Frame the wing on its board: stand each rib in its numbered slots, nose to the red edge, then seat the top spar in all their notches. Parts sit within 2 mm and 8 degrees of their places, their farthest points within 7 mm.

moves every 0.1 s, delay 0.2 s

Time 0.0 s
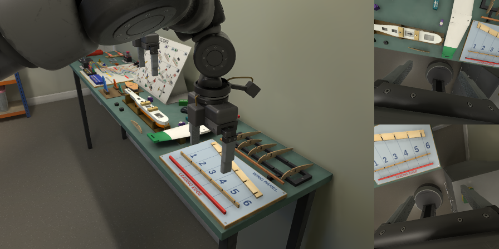C528 R513583373500600500548500412110e487498319 L468570487500600500548500412110e405492483

hold
B503500504
B511500514
B521501528
R502501504 L502503504 B531501541
R502502506 L501504506 B540502552
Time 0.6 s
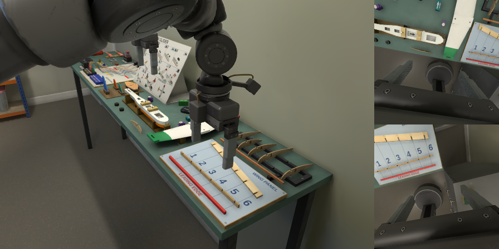C528 R516582381500600501552500414110e493498327 L466569493500600501552500414110e404492487

B547503562
R500501504 L500501503 B552503568
B555503570
B555504572
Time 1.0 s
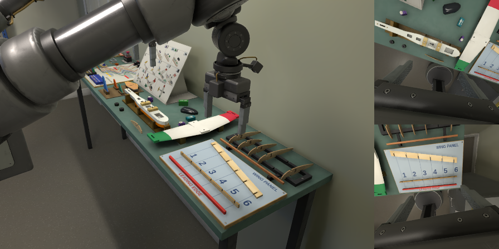C528 R527583416500600500564500423110e509498353 L459570519500600500565500424110e399492500

L499500500 B554504572
B551503566
B546503559
B539502552
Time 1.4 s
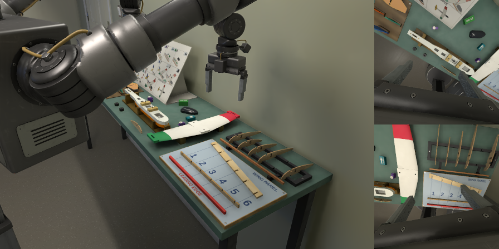C528 R532583472500600500581500441110e531498412 L442571556500600500581500441110e386492525

B530502539
R500498496 B521501526
L501497496 B510501513
R501498495
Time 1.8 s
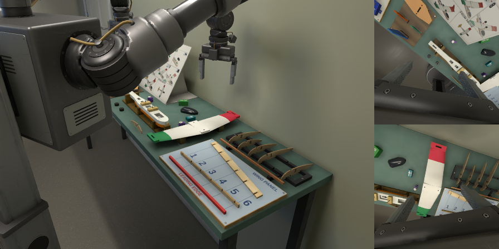C528 R529583500500600499587500451110e535498437 L429571572500600499588500452110e379492534

hold
L500498497
hold
hold
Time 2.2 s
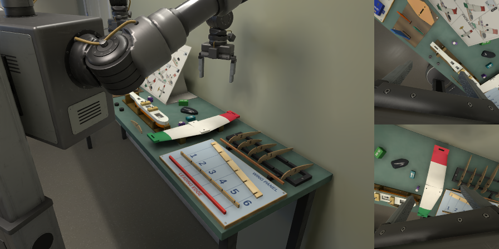C528 R529583501500600500588500452110e536498442 L429570572500600500588500452110e378492535

R500501502
hold
hold
hold
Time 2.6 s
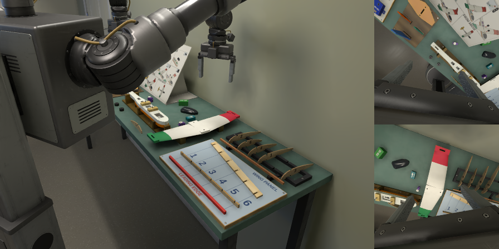C528 R529583502500600500588500452110e536498442 L428571573500600500588500453110e378492535

hold
R504504495500500500483 B500500500
R510508488500501500466
R519515477500504500500
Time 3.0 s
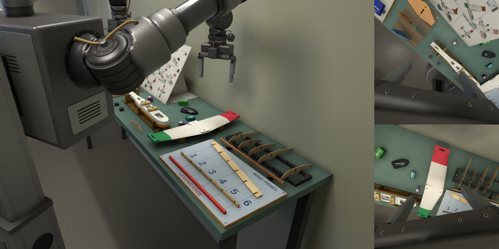C528 R529583502500600500588500452110e536498442 L428570573500600500588500453110e378492535

R526520469500507500464
R530524464500510500500
R531525462500511500476e522515465
R531525462500512500500
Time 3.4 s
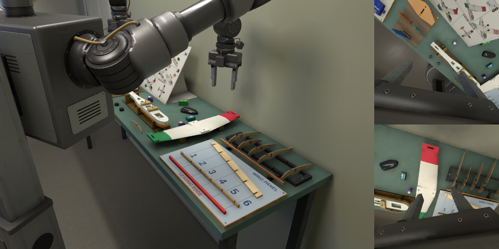C528 R537589492500600500584500447059e542502435 L428570573500600500588500453110e378492535

R531524462500513500480
R531525461500513500500
R532525461500512500500
R532525461500512500500
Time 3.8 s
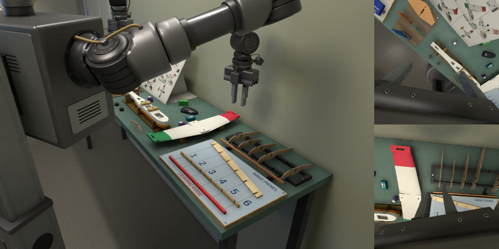C528 R549599477500600500574500433024e551509421 L428570573500600500588500453110e378492535

R532525462499512499500
R531525463499512499500
R529523464500511500500
R526521468500509500500
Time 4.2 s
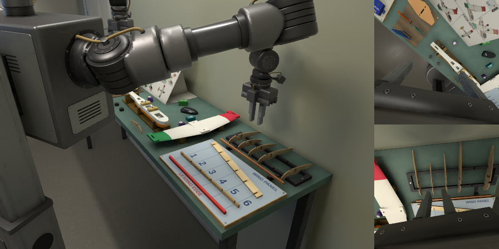C528 R562610461500600500562500421024e556517406 L429570573500600500588500453110e378492535

R522517473500506500500e503517479
R516512481500503499500e502515485
R510508488e501511489
R504503495e501507494
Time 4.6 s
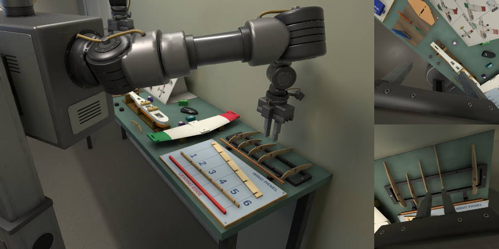C528 R572618449499600500553500415024e558525396 L429570573500600500588500453110e378492535

Re501503498
hold
hold
hold
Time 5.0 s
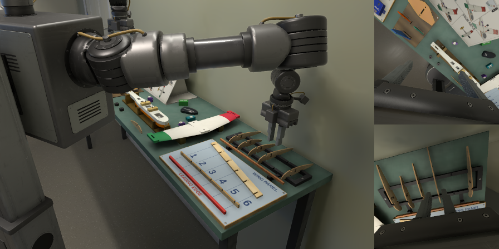C528 R574619447500600500552500415024e558528392 L428570573500600500588500453110e378492535

R499508500
R497517499
R497525498
R498527499e501517503
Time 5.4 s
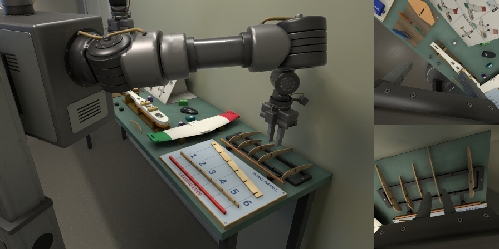C528 R574621447500600500552500415024e558528393 L428570573500600500588500453110e378492535

R499524499
R500518499
R500509500
hold
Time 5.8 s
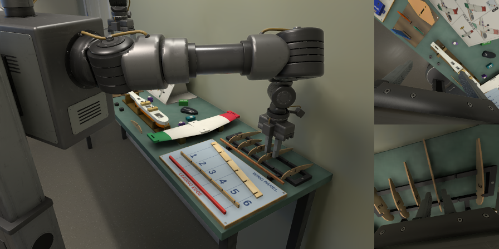C528 R573631446500600500552500415024e559534394 L429570573500600500588500453110e378492535

hold
R500499500500500500476
hold
hold
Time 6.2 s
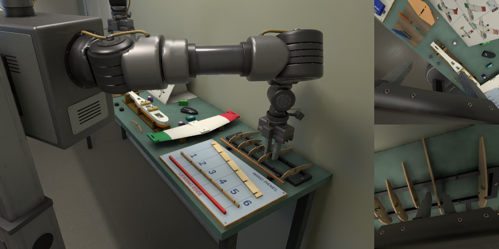C528 R573633446500600500552500415024e559535394 L428570573500600500588500453110e378492535

hold
hold
hold
hold
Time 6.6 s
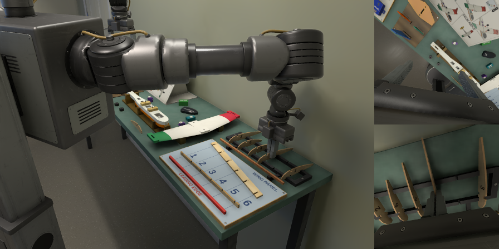C528 R573633446500600500552500415002e559535394 L428570573500600500588500453110e378492535

hold
R500491500
R499482500
R493473501500498500500
R485470500500492500500
R477477501500475500500
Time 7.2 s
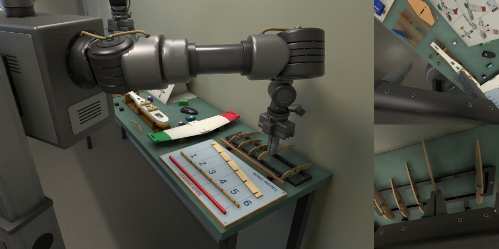C528 R572627446500600500553500415002e559533392 L429570573500600500588500453110e378492535

R473489501499457501500e499493499
R474497502499447501500e500493501
R478500502500443501500e500495501
R480500501500442500500e500497501
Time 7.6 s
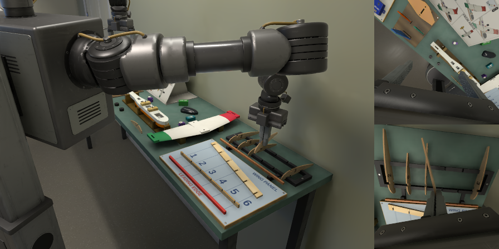C528 R564621447500600500582500443002e558530391 L428570573500600500588500453110e378492535

R480501500500442500500e499497504
R480500501500442500500e499496505
R481499502500443500500e500496503
R481499501500442500500e500497504
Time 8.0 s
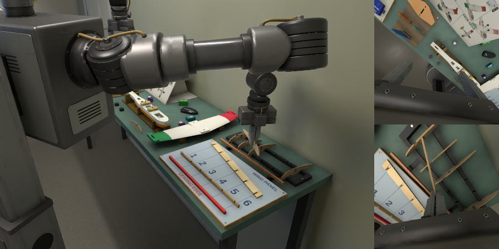C528 R555621447500600500596500529002e558528392 L428570573500600500588500453110e378492535

R481500501500442501500e500497505
R481500501500442501500e500498505
R481500501500442500500e499497508
R481500501500442500500e499496509
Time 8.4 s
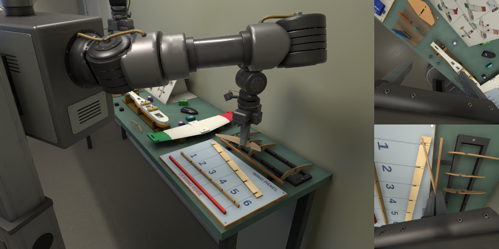C528 R547621448500600500545500589002e558527394 L428570573500600500588500453110e378492535

R481500501500443500500e500496507
R480499502500443500500e500497509
R480500501500442500500e500497509
R481500501500442501500e499497510
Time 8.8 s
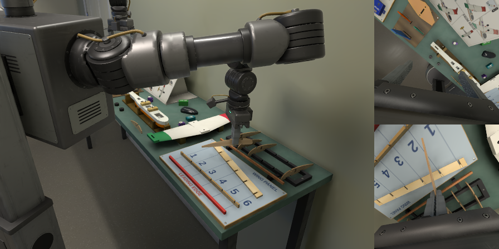C528 R539621448500600500468500595002e558525397 L428570573500600500588500453110e378492535

R481500501500442501500e499497510
R481499501500442501500e499497510
R480499501500442500500e499497512
R481500501501443500500e498497513
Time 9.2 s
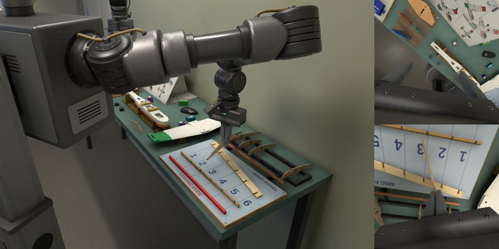C528 R533621449500600500414500551002e558525400 L428570573500600500588500453110e378492535

R481500501500442500500
R481500501500443500500
R481500501500442501500
R481500501500442501500e497498515
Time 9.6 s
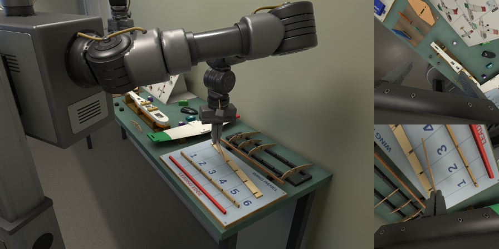C528 R525621449500600500404500473002e557523406 L428570573500600500588500453110e378492535

R481500501500442500500e496496518
R480500501500442500500e495497521
R480499501500442500500e496499519
R479500501500442500500e496500520
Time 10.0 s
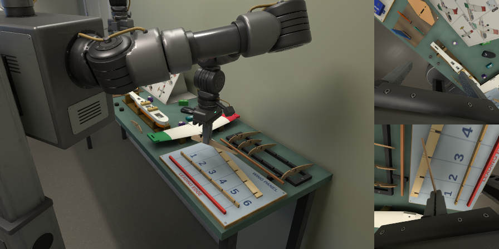C528 R517621450500600500453500412002e556523412 L429570573500600500588500453110e378492535

R478501501500445501500e493502523
R476507502500453501500
R476514501500464500500
R484517501500480500500
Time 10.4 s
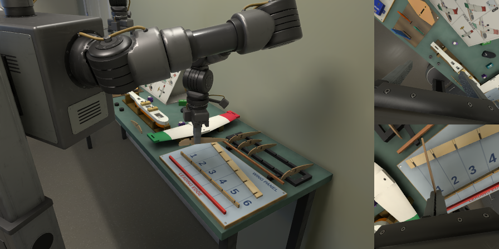C528 R508622450500600500535500406002e554523424 L428570573500600500588500453110e378492535

R493514500500492500500
R499508500
R500503499
hold
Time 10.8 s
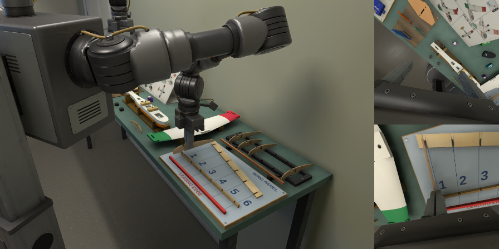C528 R503627451500600500552500415002e552528430 L428570573500600500588500453110e378492535

hold
hold
R500501500
R500502499
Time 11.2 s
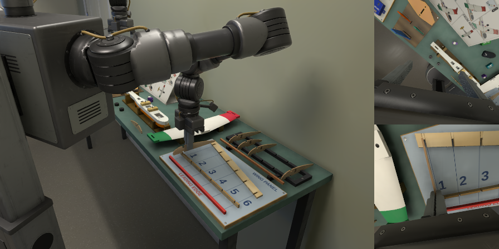C528 R503627450500600500552500415002e552529430 L428570573500600500588500453110e378492535

R500503499
R500504500
R500506500
R500506500
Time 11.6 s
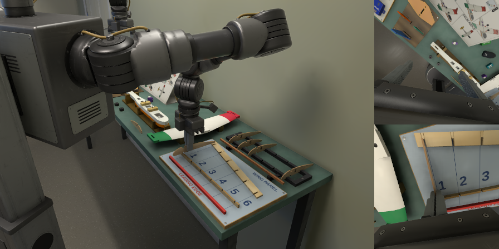C528 R503628450500600500552500415002e552529430 L428570573500600500588500453110e378492535

R500506500
R500506500
R500506500
hold
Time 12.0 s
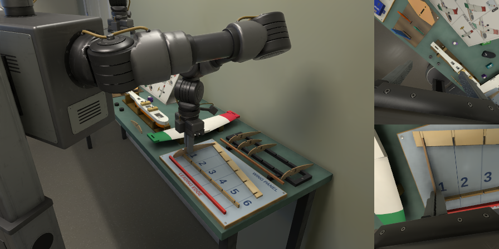C528 R503630450500600500552500415002e552531430 L428570573500600500588500453110e378492535

R500501500
hold
hold
R500500500500500500522
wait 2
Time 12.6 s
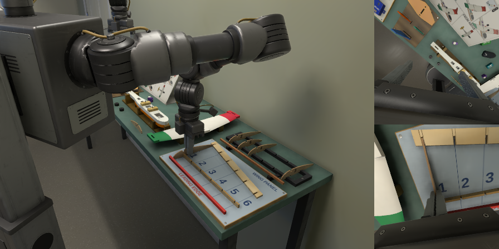C528 R503631450500600500552500415002e552532430 L428570573500600500588500453110e378492535

hold
hold
hold
hold
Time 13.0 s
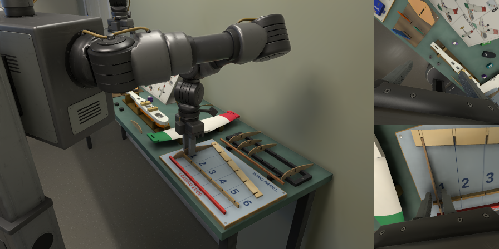C528 R503631450500600500552500415024e552532430 L428570573500600500588500453110e378492535

hold
R500491500
R501482501500501500500
R506475504500506500500e500477491
R513475507500514500500e501475486
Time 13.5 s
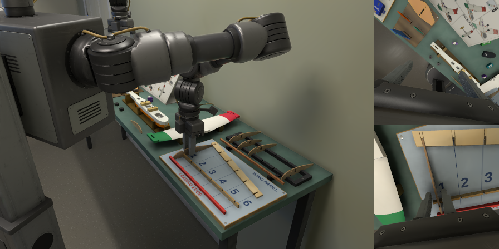C528 R503629450500600500552500415024e552532430 L429570573500600500588500453110e378492535

R517483510500530500500e503481484
R519492510500545500500e502491487
R517499509500554500500e503499489
R515499508500556500500e501499493
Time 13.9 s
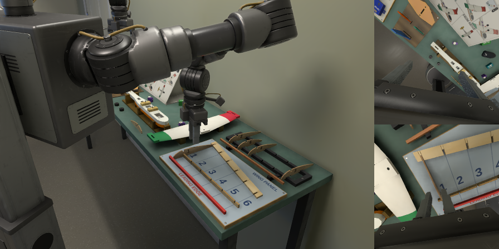C528 R509621454500600500516500401024e553522424 L428570573500600500588500453110e378492535

R513500507500556500500e502499493
R513500508500556499500e502499495
R513500507500557499500e502500495
R513499507500557500500e501500495
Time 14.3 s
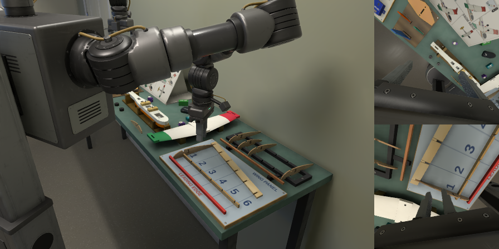C528 R515621457500600500451500413024e554522421 L428570573500600500588500453110e378492535

R513500507500556500500e502500495
R513500507500556500500e501501496
R513500507500556499500e502501496
R513500508500556499500e501502498
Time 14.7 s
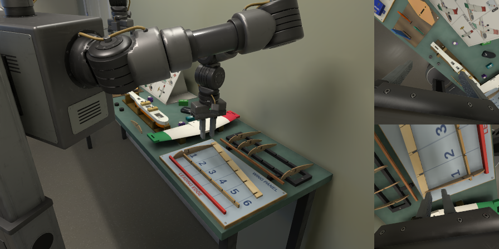C528 R521621460500600499401499483024e555522419 L429570573500600500588500453110e378492535

R513500508500556500500e502502496
R513500507500556500500e501502497
R513500507500557500500e501502497
R513500507500556499500e502502497
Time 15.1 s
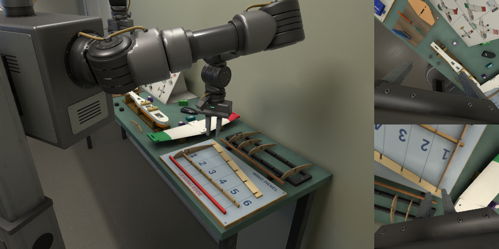C528 R525621462499600499413500549024e555523418 L428570573500600500588500453110e378492535

R513500508500556499500e502503498
R513500508500556499500e501504500
R513500507500556500500e500503500
R513499507500557500500e501501498
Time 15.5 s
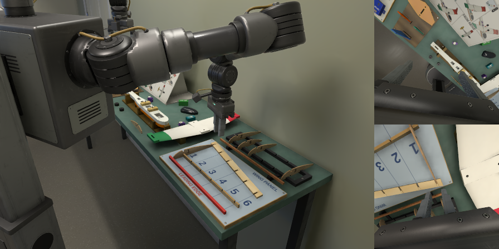C528 R531621465500600500473500596024e555524417 L428570573500600500588500453110e378492535

R513499507500557500500
R513500507500556499500
R513500507500556499500
R513500508500556500500e500504502
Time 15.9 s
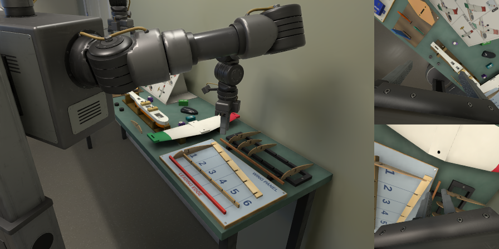C528 R537621469500600500557500582024e556526417 L428570573500600500588500453110e378492535

R513500508500556500500e500502502
R513500508500557500500e500503502
R513500507500556500500e500504502
R513500507500556500500
